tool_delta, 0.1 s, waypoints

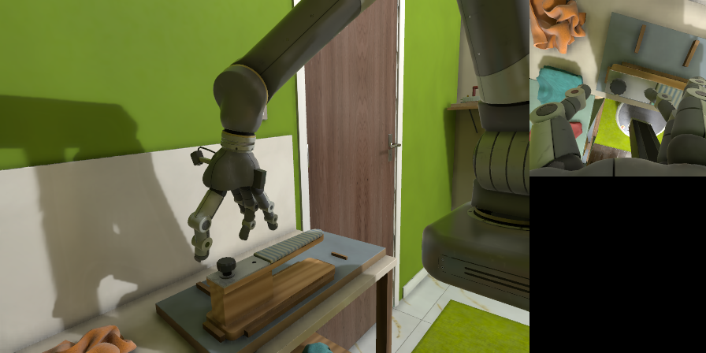R -89 220 557, -21 97 8, 57 5 82, 95, tips 0 -59 176, 30 117 164, 0 59 178, -30 118 162. Camera 426, -1 18 98, 100 6 0

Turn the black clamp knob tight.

R507498466513524482515t500492500i500507493m500507500r500505496
